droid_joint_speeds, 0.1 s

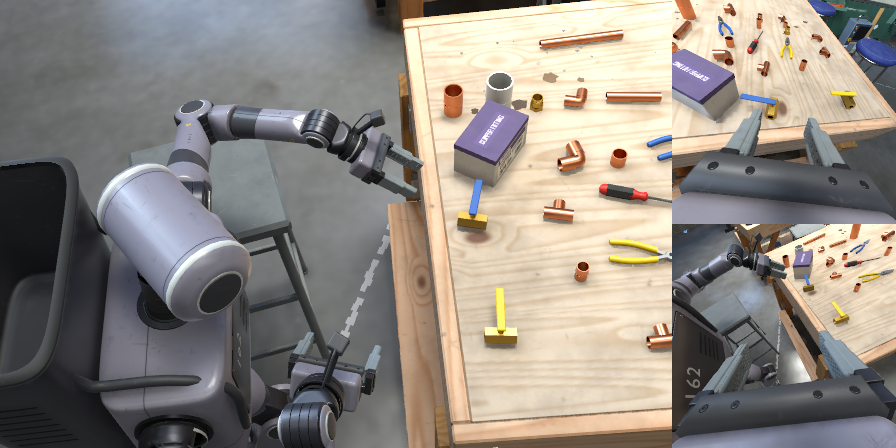R joints 72 48 -28 134 -76 77 17, 313 -91 330, 23 80 -56, 95 -31 -5, 94. L joints -11 72 17 124 -113 47 13, 474 362 159, 80 -28 -54, -32 -95 2, 60. Torso joints 354. Camera 370 -696 1471, -3 59 -80, 99 -8 -10

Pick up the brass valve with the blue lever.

[0.03, -0.01, 0.00, -0.02, 0.02, 0.02, 0.01, 0.00, 1.15, -0.44, -1.23, -0.56, -0.25, 0.00, -0.30, 0.36, -0.010]
